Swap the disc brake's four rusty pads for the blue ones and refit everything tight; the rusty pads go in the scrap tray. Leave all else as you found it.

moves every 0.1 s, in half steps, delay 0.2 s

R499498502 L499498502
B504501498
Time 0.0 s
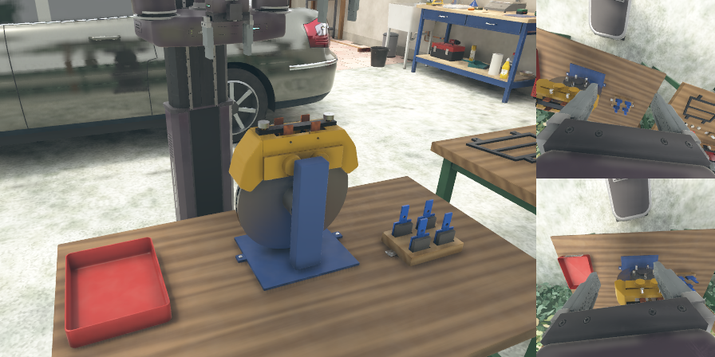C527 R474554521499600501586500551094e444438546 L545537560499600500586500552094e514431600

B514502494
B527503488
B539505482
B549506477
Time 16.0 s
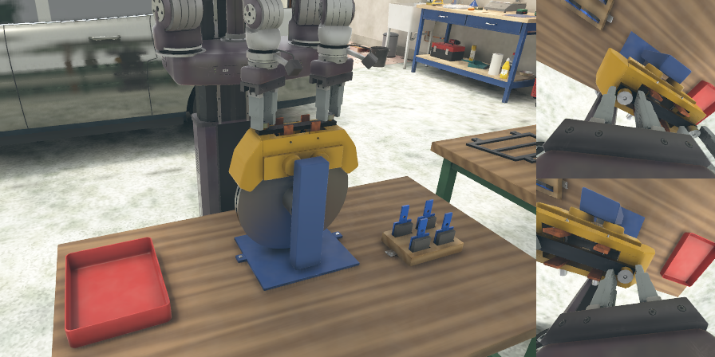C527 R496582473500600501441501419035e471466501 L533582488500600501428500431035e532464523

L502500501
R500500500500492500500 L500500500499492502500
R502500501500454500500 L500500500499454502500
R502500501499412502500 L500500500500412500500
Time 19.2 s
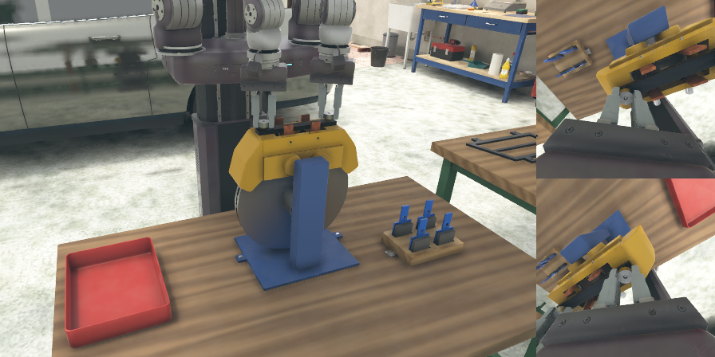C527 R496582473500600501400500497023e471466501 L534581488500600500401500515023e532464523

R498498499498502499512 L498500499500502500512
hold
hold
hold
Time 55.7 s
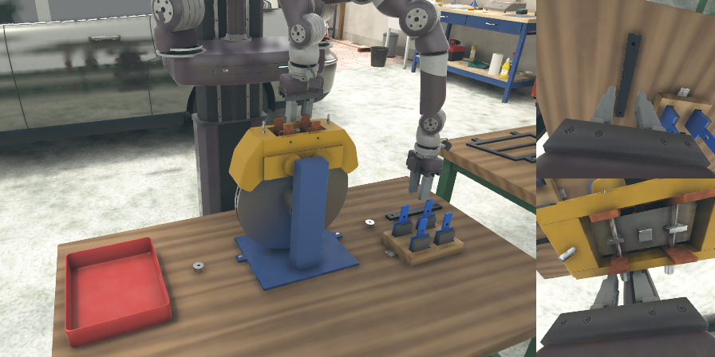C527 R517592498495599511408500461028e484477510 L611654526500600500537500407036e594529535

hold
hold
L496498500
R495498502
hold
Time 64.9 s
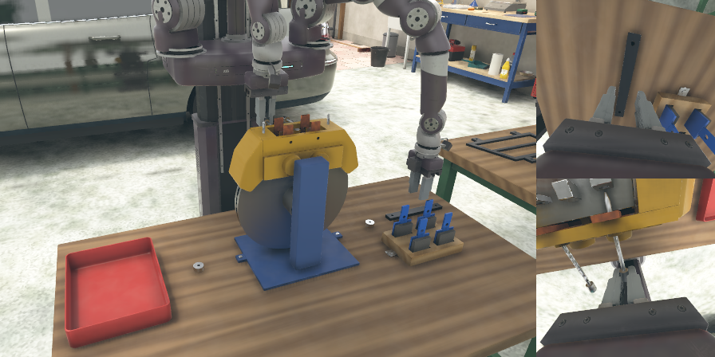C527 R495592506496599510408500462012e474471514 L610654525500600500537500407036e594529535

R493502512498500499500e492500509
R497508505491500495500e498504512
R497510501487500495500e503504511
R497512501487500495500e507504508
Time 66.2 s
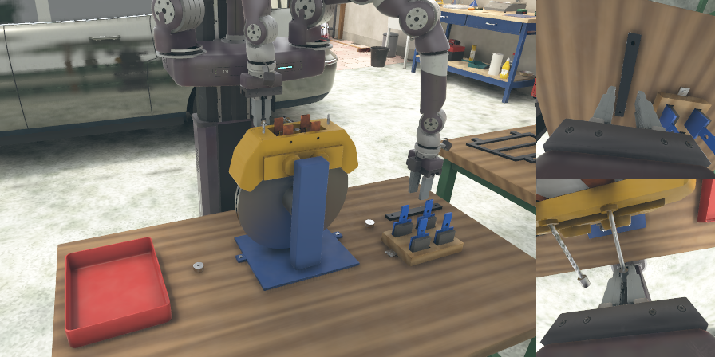C527 R494595508500600501408500462012e474471518 L610654525500600500537500407036e594530535

hold
R497496501
R496482503
R496466503
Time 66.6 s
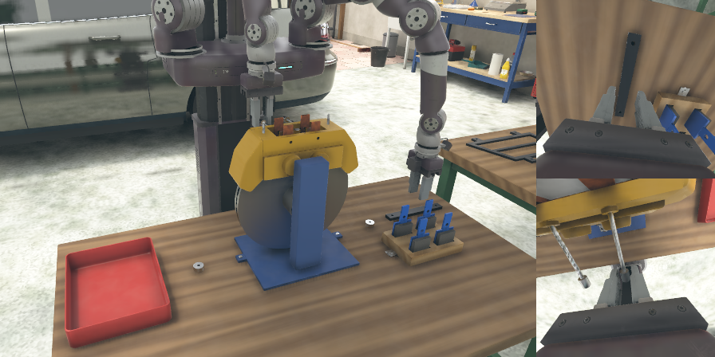C527 R494595508500600501408500462021e473471518 L610654525500600500537500407036e594530535

R497460501498504499500
R497460501500510500500
R497454501500522500500
R497448501500538500500
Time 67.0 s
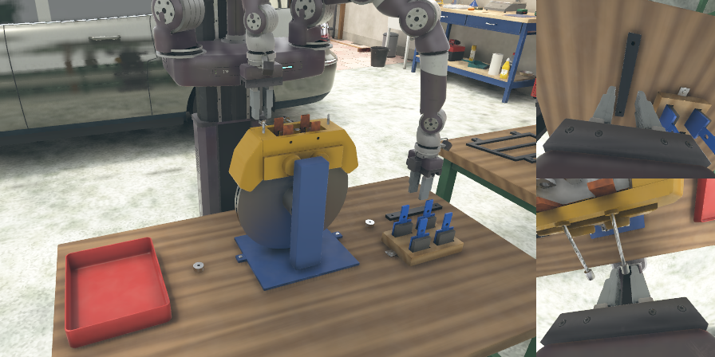C527 R494586508500600500406500467021e468466521 L610654525500600500537500407036e594530535

R500448496500548500500
R506452490502554501500
R517460473502564501500
R532470456500576500500
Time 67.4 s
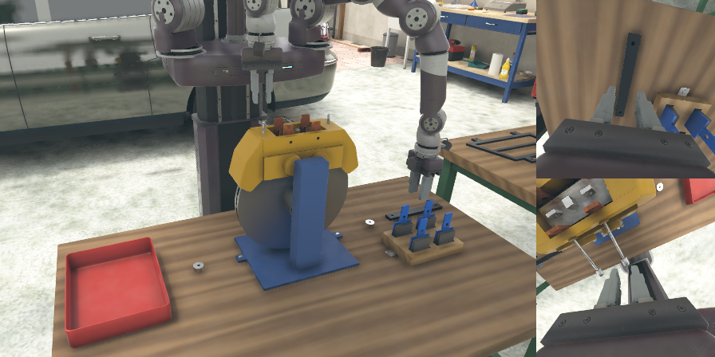C527 R495576507500600500400500497021e461460524 L610654525500600500537500407036e594530535

R544480438500586500500
R553488426500592500500
R554496425500590500500
R550498427498584499500
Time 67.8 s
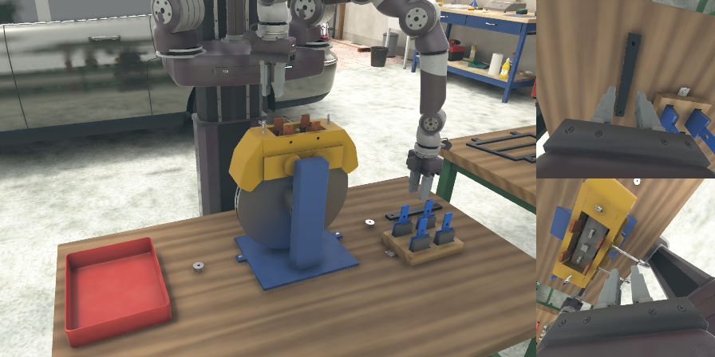C527 R504572495500600500417500555021e465461519 L610654525500600500537500407036e594530535

R540500440499570497500
R531502458499552497500
R519510474498532499500
R507518488498514499500
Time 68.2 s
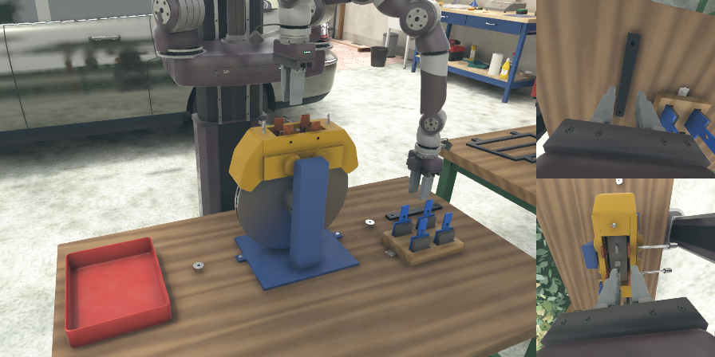C527 R514572482500600501455499590021e473465511 L610654525500600500537500407036e594529535

R500522496498506499500
R497522501
R496514503
hold
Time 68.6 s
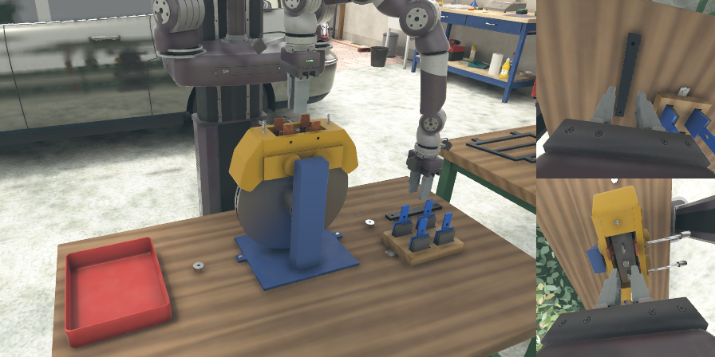C527 R515577480500600500462500593021e476468508 L610654525500600500537500407036e594529535

hold
hold
Re518486487
Re518486487
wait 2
R499516502
R499534502
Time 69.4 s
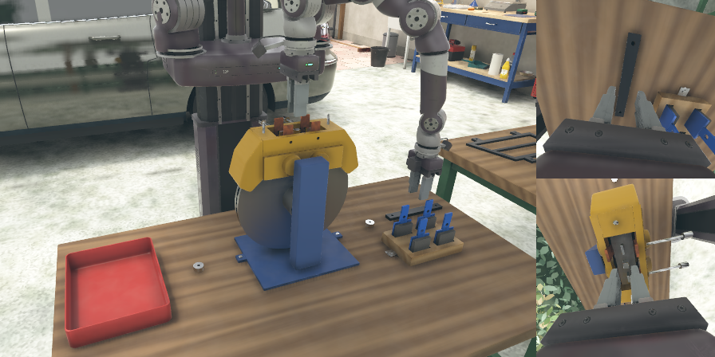C527 R515577480500600500462500592021e476468508 L610654525500600500537500407036e594529535

R499544502
R500546500
R499542502
R497534501
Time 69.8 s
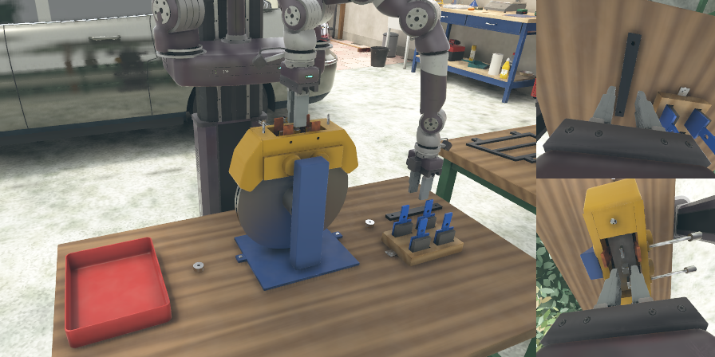C527 R515586480500600500462500592021e480473505 L610654525500600500537500407036e594529535

R496518503
hold
R497498501
hold
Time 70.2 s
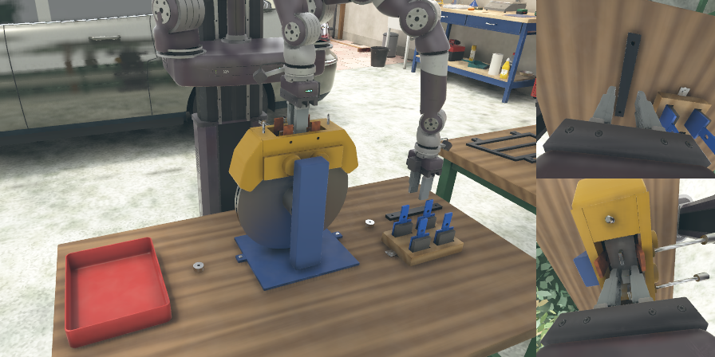C527 R515591480500600500462500592021e482476504 L610654525500600500537500407036e594529535

R497498501
hold
R497498501500500500479 L497488501498500499488
L497470501
L497452501
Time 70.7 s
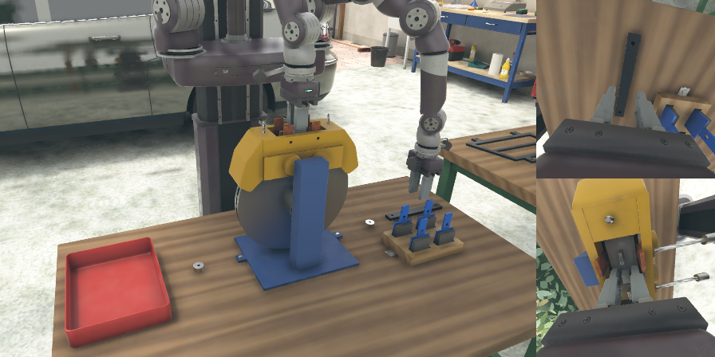C527 R515591480500600500462500592019e482476504 L610654525500600499537500407024e594529535

L496442503
R496490503 L497432501
R496478503 L498422499
R497466501 L491426491
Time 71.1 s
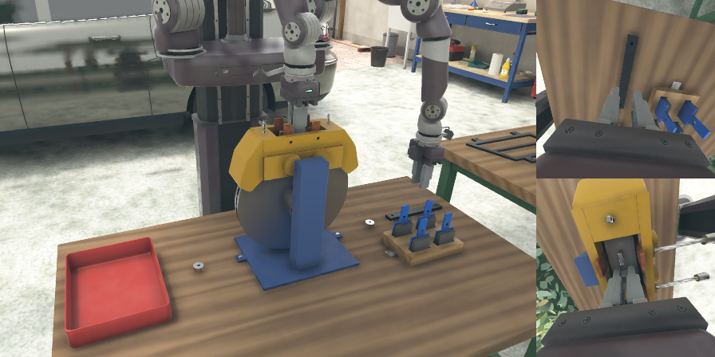C527 R515590480500600500462500592011e482476504 L610642525500600499537499407024e593517536

R497462501 L485440478
R497460501 L473454455502500501500
R497462501 L459466429
R497462501 L451478411
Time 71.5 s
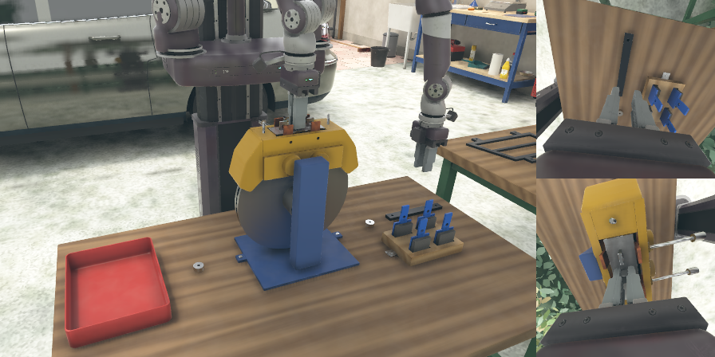C527 R515583480500600500462500592011e479472506 L607629520500600499538499407024e588505533

R496462500 L447488402
R490466494500504500500 L446494404
R479474484500508500500 L448498409
R463484463500516500500 L456504423
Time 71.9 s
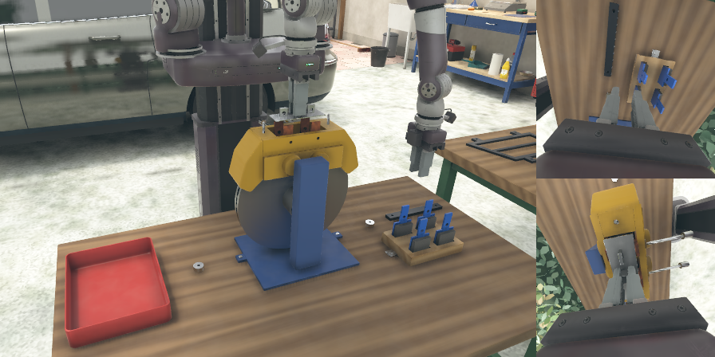C527 R514576480500600500463500593011e475468509 L597626501500600501538500407024e578504520

R444492444500524500500 L468514447
R431498431500532500500 L482524471
R423498425500534500500 L492532486
R420502421499536502500 L497536498
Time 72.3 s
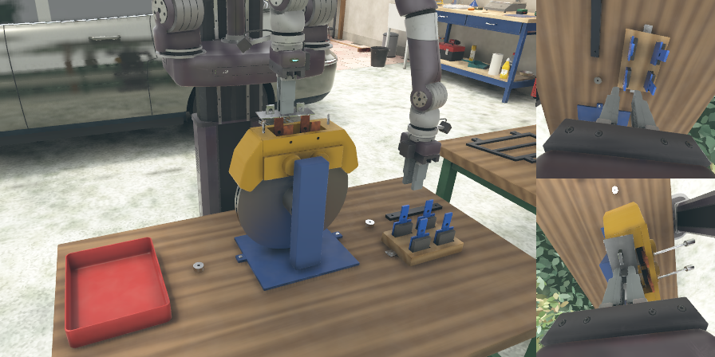C527 R502574467501600501482500598011e470466504 L590630489500600501538500407024e572508512

R420508421499538502500 L499532502
R424520423497540501500 L499520502
R428536428497544501500
R436556434499546502500 L499500502
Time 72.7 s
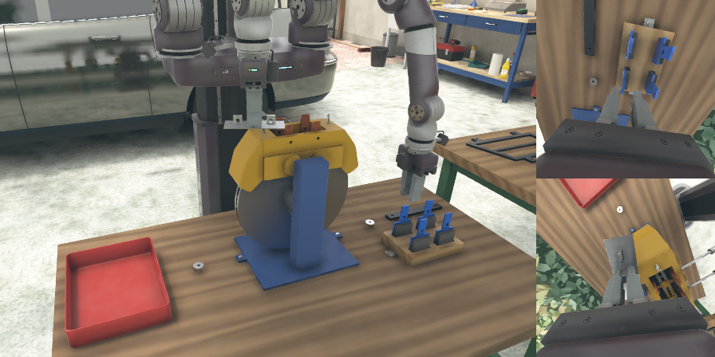C527 R488576452501600501507499600011e463469495 L590636488500600500538500407024e573514511

R444574444499546502500
R455590457497544501500
R467598468497542501500
R478604478497540501500
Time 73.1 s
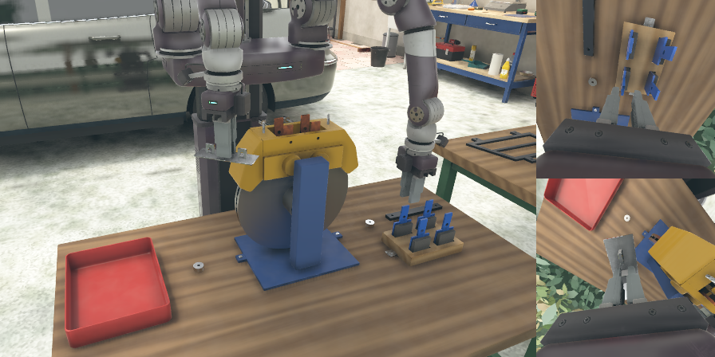C527 R477591440500600501539499592011e460480482 L590636488500600500537500407024e573515511

R483608486498538499500
R486610488498538499500
R488608489498538499500
R488608489498536499500
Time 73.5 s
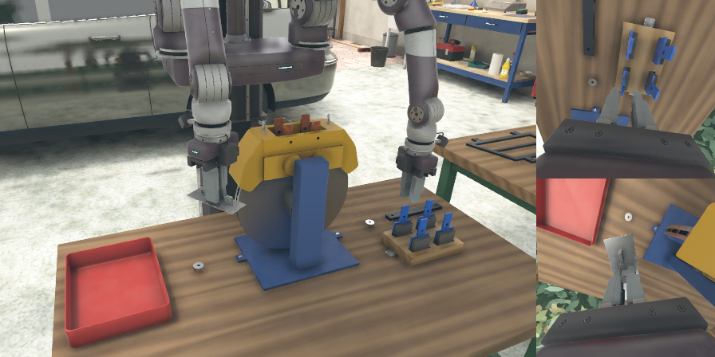C527 R472617435500600501566500575011e461497471 L590636488500600500537500407024e573514511

R488610489498536499500
R488610489497538501500
R488608489497536501500
R489606491498532499500
